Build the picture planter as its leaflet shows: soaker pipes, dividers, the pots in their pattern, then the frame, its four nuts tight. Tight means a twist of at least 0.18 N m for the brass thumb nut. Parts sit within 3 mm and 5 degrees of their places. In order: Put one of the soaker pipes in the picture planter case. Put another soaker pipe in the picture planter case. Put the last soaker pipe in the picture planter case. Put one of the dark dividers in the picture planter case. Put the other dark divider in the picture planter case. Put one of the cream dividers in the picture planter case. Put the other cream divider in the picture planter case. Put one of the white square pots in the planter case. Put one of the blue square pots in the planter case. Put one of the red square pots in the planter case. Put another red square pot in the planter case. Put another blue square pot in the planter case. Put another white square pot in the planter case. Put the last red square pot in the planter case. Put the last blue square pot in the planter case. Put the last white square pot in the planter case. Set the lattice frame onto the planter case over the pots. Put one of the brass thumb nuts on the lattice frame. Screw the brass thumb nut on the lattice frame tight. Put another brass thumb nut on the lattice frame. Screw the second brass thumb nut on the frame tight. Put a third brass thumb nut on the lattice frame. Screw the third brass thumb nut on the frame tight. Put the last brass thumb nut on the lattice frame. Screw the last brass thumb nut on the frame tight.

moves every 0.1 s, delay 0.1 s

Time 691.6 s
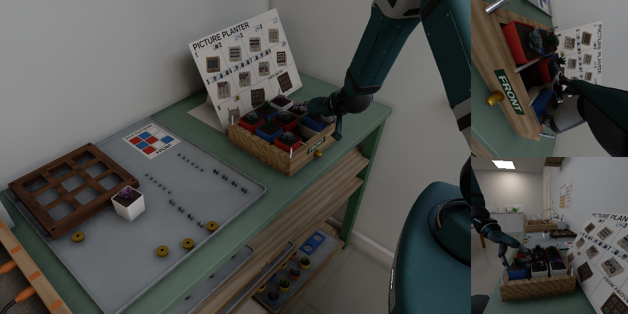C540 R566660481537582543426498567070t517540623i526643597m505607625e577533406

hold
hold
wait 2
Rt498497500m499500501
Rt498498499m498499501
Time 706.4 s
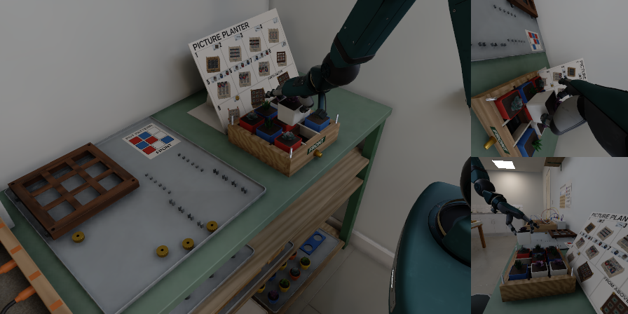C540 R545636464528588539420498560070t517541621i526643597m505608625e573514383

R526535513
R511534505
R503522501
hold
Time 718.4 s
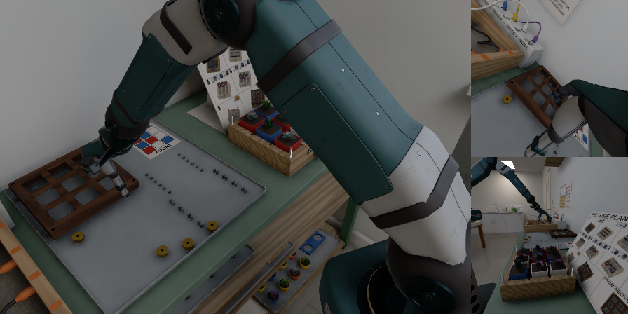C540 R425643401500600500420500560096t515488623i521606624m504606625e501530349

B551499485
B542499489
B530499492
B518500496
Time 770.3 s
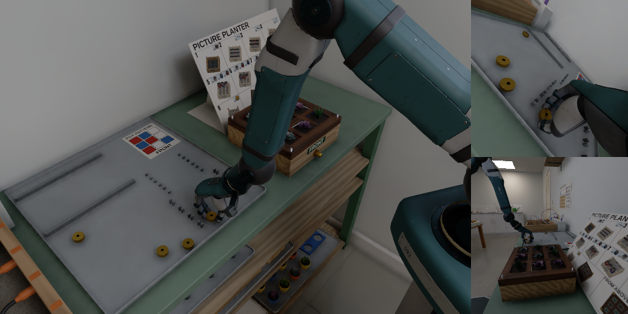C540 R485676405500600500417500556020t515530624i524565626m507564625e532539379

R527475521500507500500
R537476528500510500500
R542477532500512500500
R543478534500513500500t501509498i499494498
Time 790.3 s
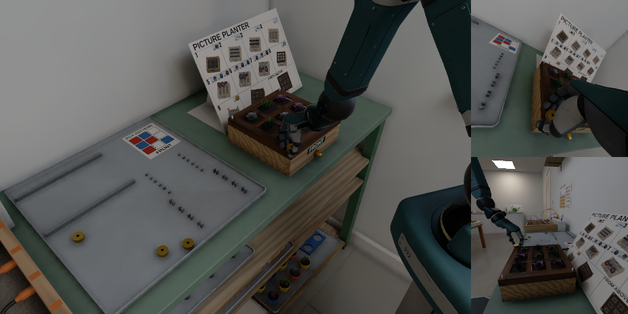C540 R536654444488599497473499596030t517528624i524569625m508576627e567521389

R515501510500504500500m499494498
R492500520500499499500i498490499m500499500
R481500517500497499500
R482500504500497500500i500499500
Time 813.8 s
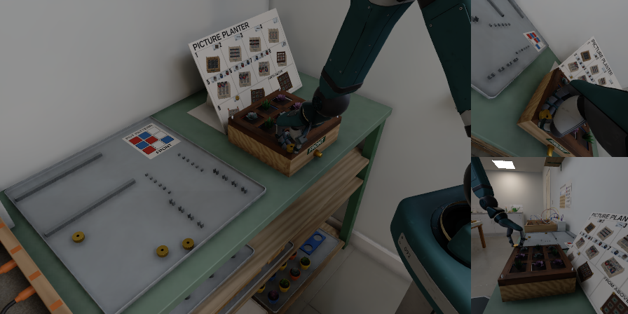C540 R537655446511599508441500580018t515531624i524562625m508564625e566522390

R507503503494515508500
R507502503495515508500
R506502502495516509500
R506502502496516509500
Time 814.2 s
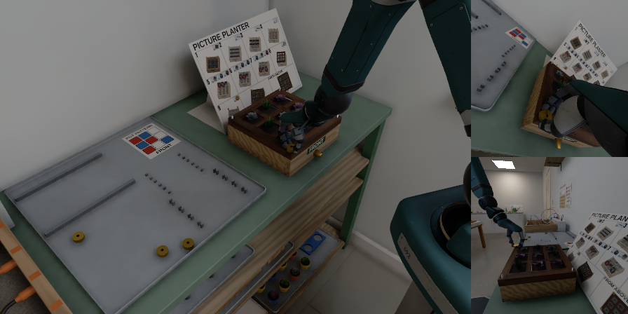C540 R537655447500600500458501591018t513531624i524562625m509565625e567522390

R507503502496516509500
R507503502497516510500
R506502501497516510500
R506502501497515510500t509530488
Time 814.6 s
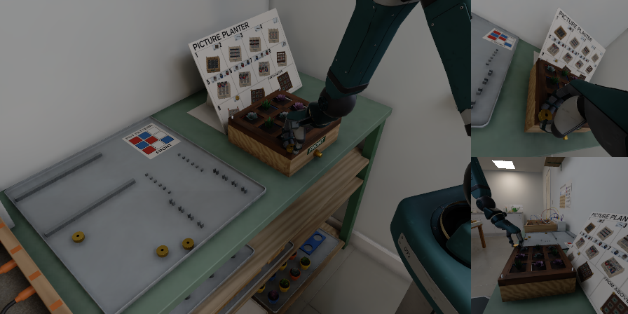C540 R537655447488599497475500597017t511531623i525562626m508564625e568522391

R506503501498515510500
R506503501499513510500
R506503500499511508500t512530488m497482493
R505503500499508505500
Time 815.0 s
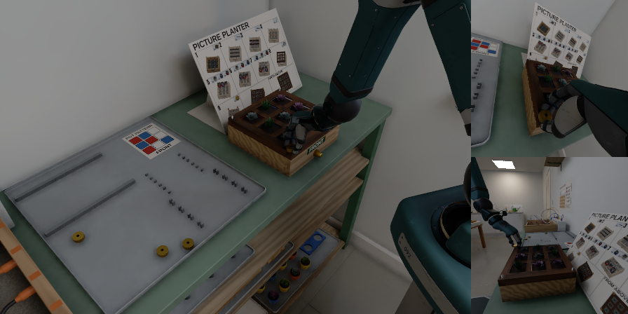C540 R537655447474597498493500600017t509531623i525562626m509563625e569522392

Rt513530488i497482493m497484493
R502503500
Rm499487495
Rt511530487m500491496
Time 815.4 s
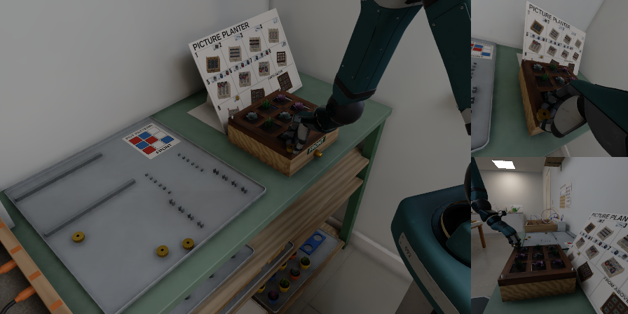C540 R538655447471596499497500600014t513532624i526563626m506558623e569523392

hold
R500500500500500500500
Rt511530487i495480492
hold
hold
R500500500500500500500
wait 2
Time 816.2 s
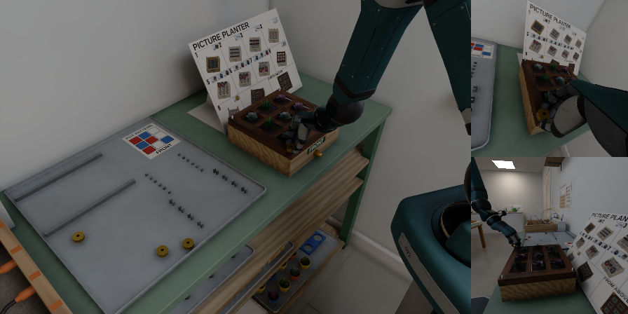C540 R539655447472596499496500600014t513532623i526564626m506559623e569522392

hold
Rt512529487i494479491m500491496
Rt507517494i496488496m500495498
Rt501502500i500499500m500499500
Rt500498500i501501500m500502500
Rt500496500i501503500m500504500
Rt501494500i500507499m500507500
Rt502493500i499506499m500509501
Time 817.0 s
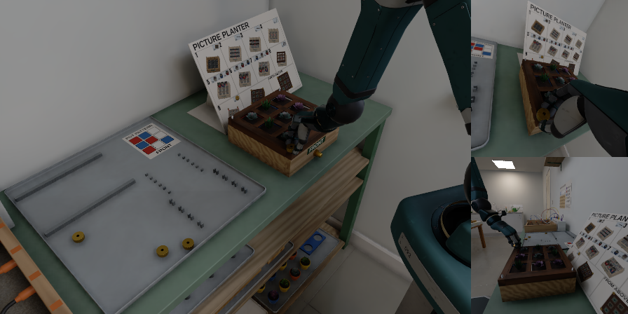C540 R539655447472596499496500600020t513529624i526567626m506562623e569522392

Rt502496501i498503500m500510502
Ri498499500m501509502
hold
Rm501506502
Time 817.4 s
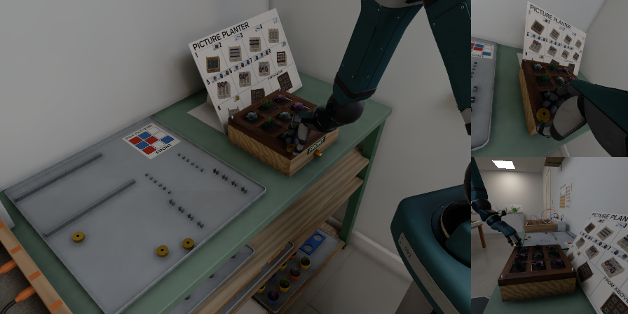C540 R539655447472596499496500600031t514524624i525571626m506569624e569522392

hold
Rm500504502
hold
R499495500500501501500t500497500i500503500m500507502
R498483500
R490477493500497500500m500501500
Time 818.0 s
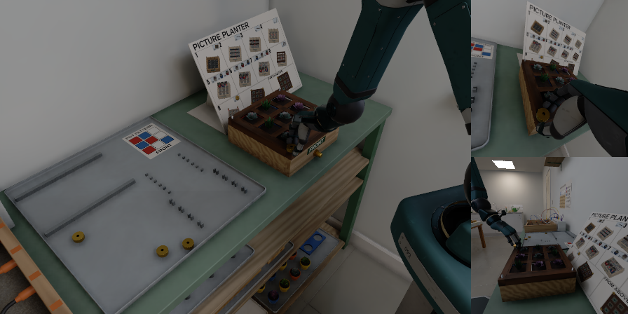C540 R539653447471596499497500600035t515523625i524571626m507576626e570520390

R475483478500489497500m500496499
R461492465501482495500
R455497460502479495500
R454498459502478495500
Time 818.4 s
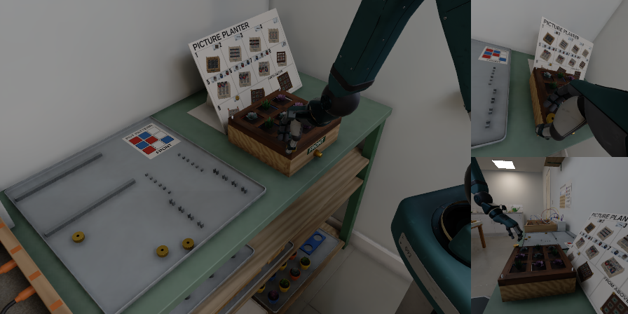C540 R530647439475597496483500599037t515521625i524573626m507574626e568516383

R453499458502478495500
R452499458502478495500
R452500458502478495500
R453500457503478496500
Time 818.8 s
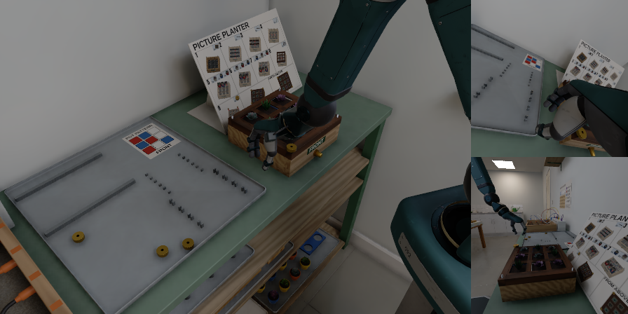C540 R510647421486599493450499587037t515521625i524573626m507573626e558515374

R453500456503478496500
R453500456503478496500
R452501456503478497500
R453505456503479497500
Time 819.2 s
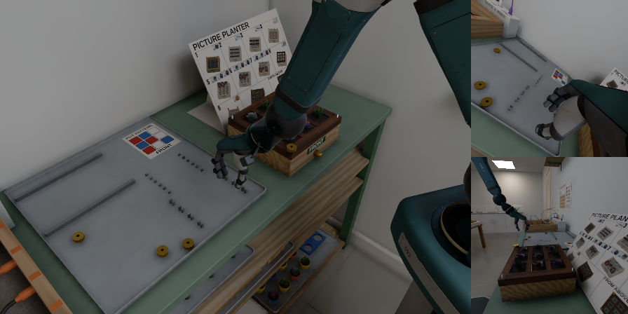C540 R494647406493600494428499570037t515521625i524573626m507573626e552516369

R454510456503479497500
R460520461503482498500
R469534470503487499500
R481543481501492499500
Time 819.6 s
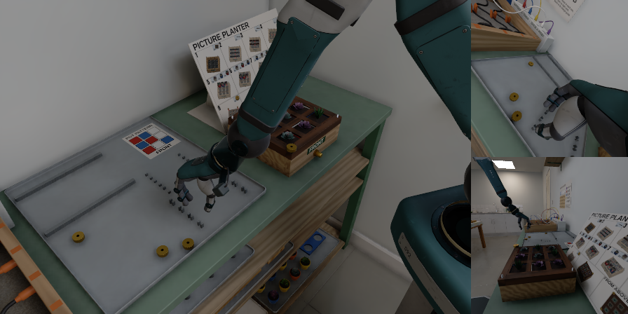C540 R477651390499600498412500547037t515521625i524573626m507573626e541521363

R491542490
R497531495500499501500
R499516498
hold
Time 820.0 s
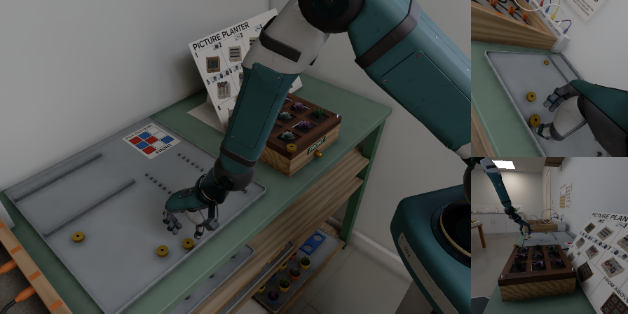C540 R472667385500600499408501540037t515521625i524573626m507573626e530532365

R500500500500500500500
R501500500
R501503500
R501510500501499500500
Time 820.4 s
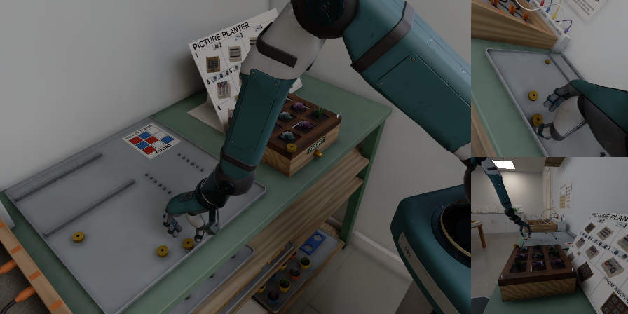C540 R472668385500600499408500540037t515521625i524573626m507573626e529533365

R501515500
R500516500501499500500
R499512501
R496506502
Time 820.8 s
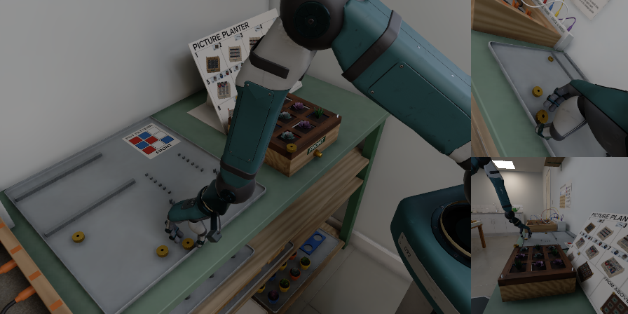C540 R472674385500600500408500539037t515521625i524573626m507573626e526537366

R492501503
R485500506
R485502506t501504500
R492504503t501507499
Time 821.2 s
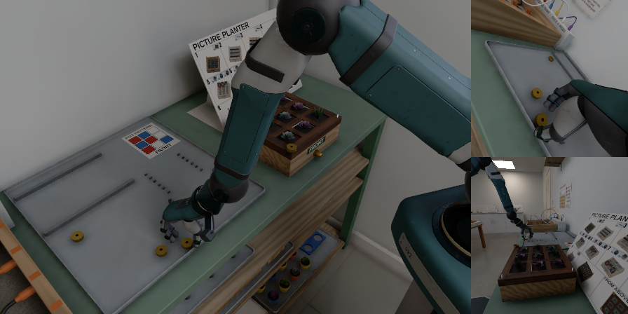C540 R468674387500600500408500539041t515517625i524573626m507573626e525540367

R500505500t501507499
R501506500t501508499
R500506500
Rt501507500
R499506500t501508500
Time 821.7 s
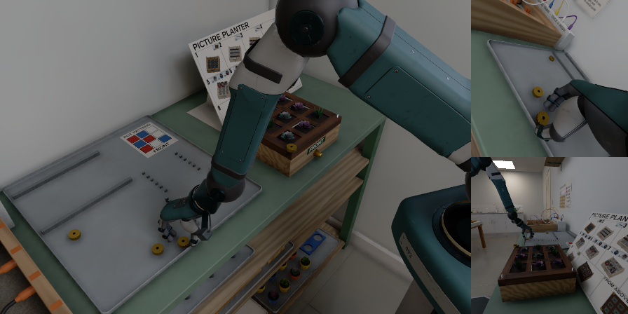C540 R468675387501600500408501539038t515520625i524573626m507573626e525540367

hold
Rt501508499
R499503500t501508499
R499495499
R495489497502499506500t501508499
R490489492505498512500
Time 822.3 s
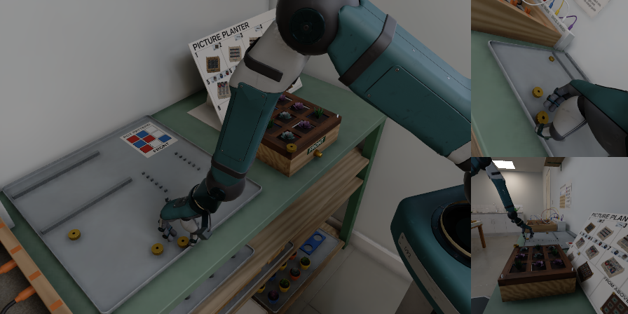C540 R467673386498600501408498538032t516526624i524573626m507573626e526538366

R488492489506497515500t499498501
R489496489506497515500t499495501
R492501493504498511500t499494501
R496509496502499506500
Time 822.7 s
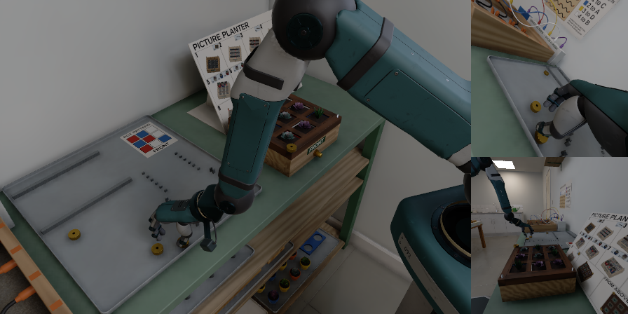C540 R463670383480598507408479534034t515524625i524573626m507573626e524540364

R499512499t500498500
R502508502500500500500
R503502506500501500500
R505500509500502500500
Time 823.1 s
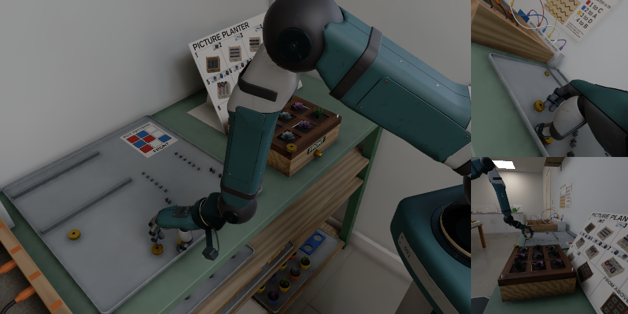C540 R462674383478597509409476534036t515522625i524573626m507573626e521544365

R506500512500503500500
R505500513500503500500
R504500513500503500500
R504500512500503500500
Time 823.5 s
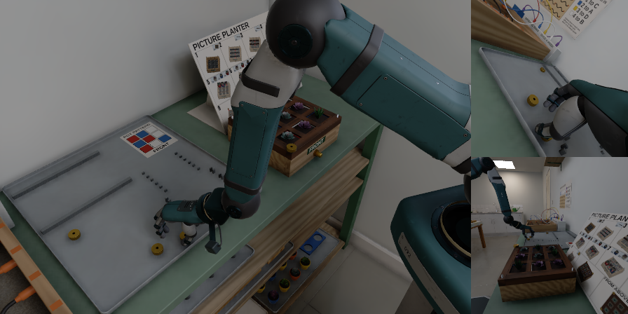C540 R464674388478597509411476538036t515521625i524573626m507573626e523544368

R503498510
R502493504
R502491501499500497500
R506493503496501491500
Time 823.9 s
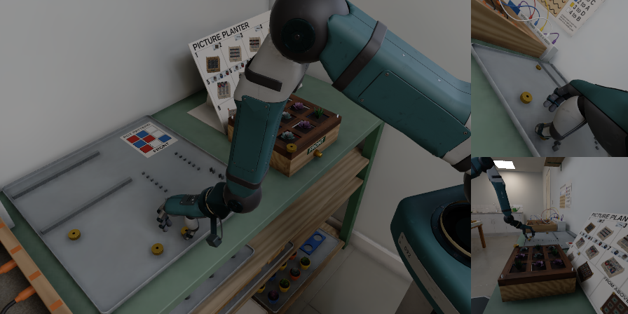C540 R465672391478597510411476540036t515521625i524573626m507573626e524543369

R510496507494502487500
R511497509493503485500
R510498507494502487500
R505498504497501493500
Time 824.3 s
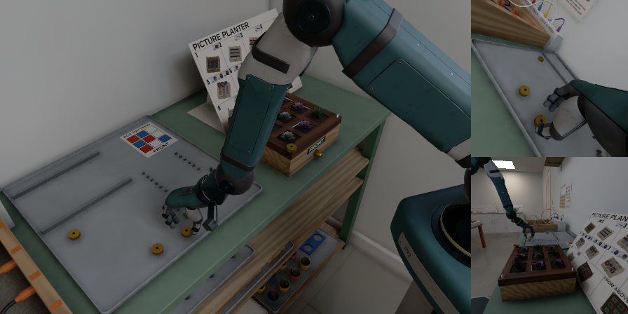C540 R470670393498600501410498544036t515521625i524573626m507573626e528537369

hold
hold
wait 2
R499507500
R499514500499500500500
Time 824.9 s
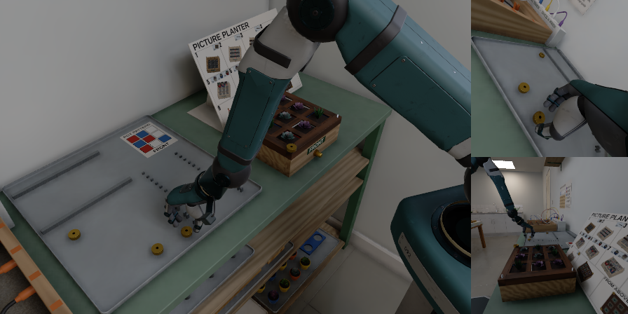C540 R471670394500600500410500544036t515521625i524573626m507573626e528537370

R499516500
R499512500
R500507500500500500500
hold
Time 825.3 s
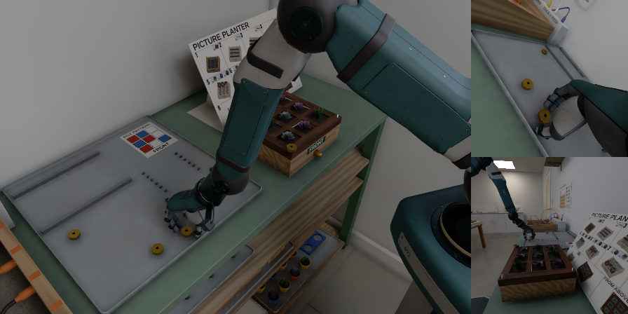C540 R470676394500600500410500544036t515521625i524573626m507573626e526541371

hold
hold
Rm499499500
hold
R501500500
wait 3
Rt500506500i500494500m500495500
hold
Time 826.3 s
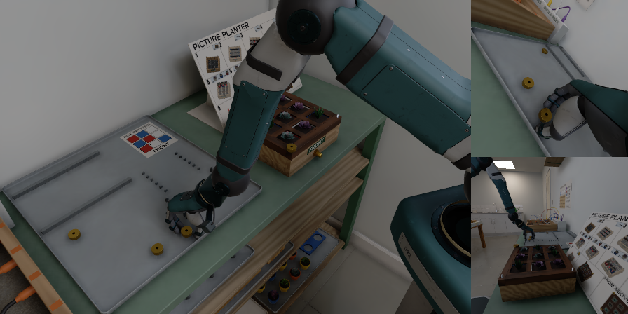C540 R471676394500600500410500544034t515522625i524572626m506571625e526541371

Ri500494500m500495500
Rt500505500i500494500m500495500
Rt500505500i500494500m501495500
Rt500505500i500494500m501495500
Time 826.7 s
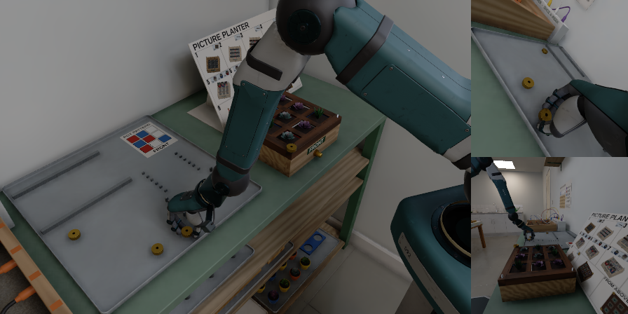C540 R471676394500600500410500544022t515528625i524565626m506565626e526541371

R500501500t500501499i499498499m500499499
Rt500506498i499496498m500498498
Rt501511497i499495498m499496498
Rt501514496i499493498m500495498
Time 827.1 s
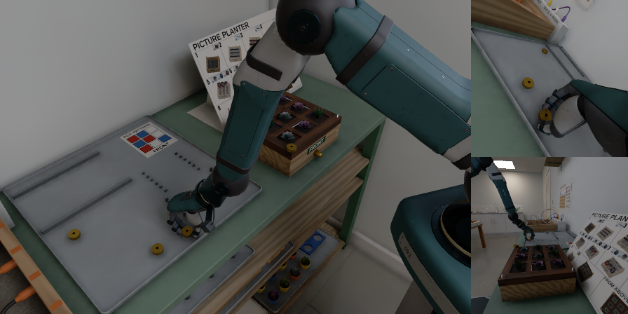C540 R471676394500600500410500544021t515528624i524564625m506564625e526541371

hold
hold
R502491509500502500500t501508498i499495499m500497499
R506482521500504500500
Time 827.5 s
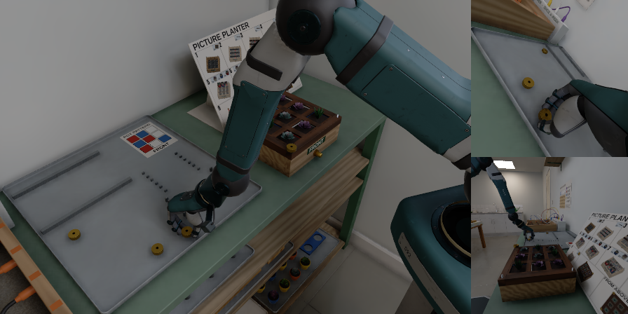C540 R471675395500600500411500545019t515529624i524564626m507563625e526540371

R510479536500508500500
R514481548500510500500
R516482555500511500500
R517483557500511500500
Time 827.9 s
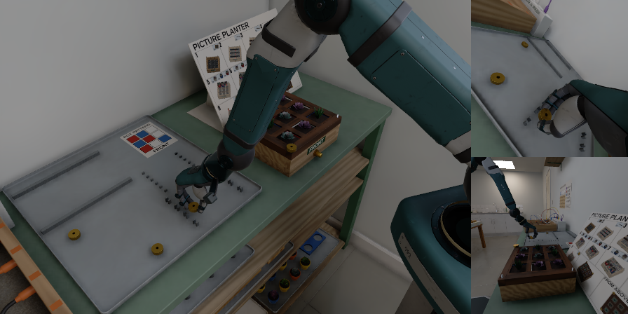C540 R476667413500600500417500556020t515529624i524564626m507563625e534536378

R518484557500511500500t501510498i499494498
R518484557500511500500t501509498
R518484557500510500500
R518484557501510500500t502510498m499496499
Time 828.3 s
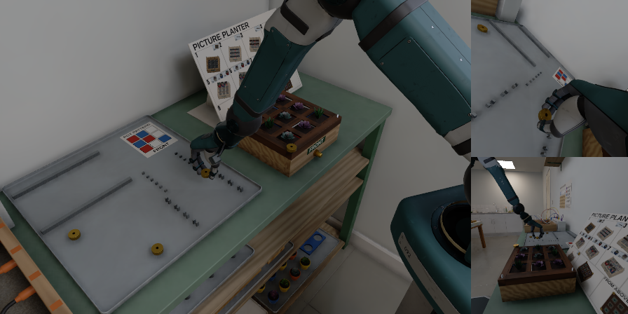C540 R482660436500600499427501569020t515529624i524564625m507563625e541534386

R518484557501510500500t502509498
R518484557500509500500
R518484557500509500500t501509498m500497499
R518484557501508500500t501511497
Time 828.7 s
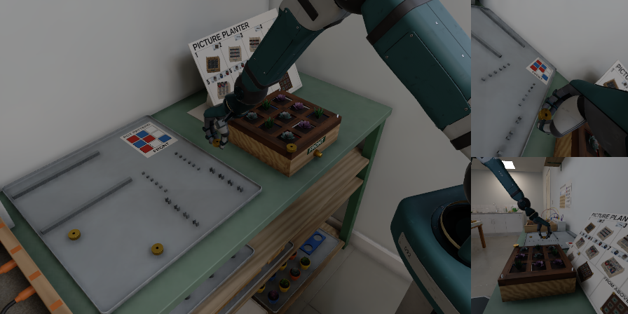C540 R489654459500600499437501578020t516529624i524564625m506563625e547536393

R518483557501508500500t500509498
R517485555500508500500t501511497
R515490547500506500500t501512497i499493498m500496498
R512497536501505500500
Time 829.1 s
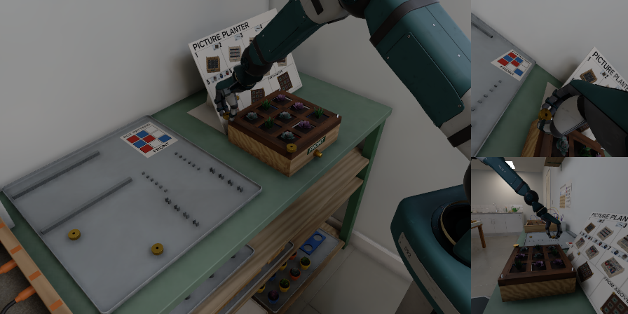C540 R495648479500600499446501584020t516529624i524564625m506563625e551540399

R507503520
R503507507t501511497m500496499
R501506501t501508498i499495499m500497499
hold
